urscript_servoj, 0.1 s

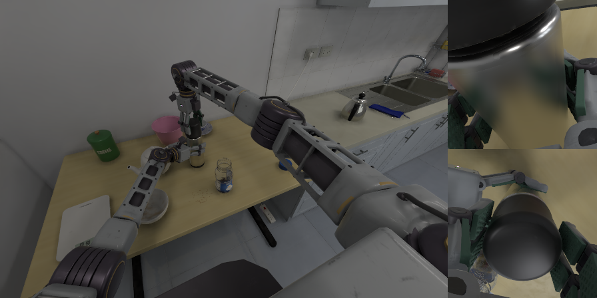R joints 84 14 -71 38 -108 95 172, 778 -187 1078, 1 0 -100, 51 -86 1, 71. L joints 46 -12 -28 40 -106 33 -68, 784 -195 960, 51 -80 -31, -85 -53 0, 73. Torso joints 435. Camera 106 -36 1529, 69 -31 -66, -41 -91 0
servoj([1.4632, 0.2365, -1.2368, 0.6658, -1.8917, 1.6616, 3.0014]) # right
rq_move(93) # right
servoj([0.8063, -0.2168, -0.4833, 0.6950, -1.8532, 0.5790, -1.1914]) # left
rq_move(90) # left
set_torso([0.435])

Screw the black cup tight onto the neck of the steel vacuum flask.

servoj([1.4628, 0.2386, -1.2361, 0.6684, -1.8910, 1.6634, 3.0104]) # right
rq_move(61) # right
servoj([0.8073, -0.2182, -0.4825, 0.6912, -1.8552, 0.5708, -1.1872]) # left
rq_move(124) # left
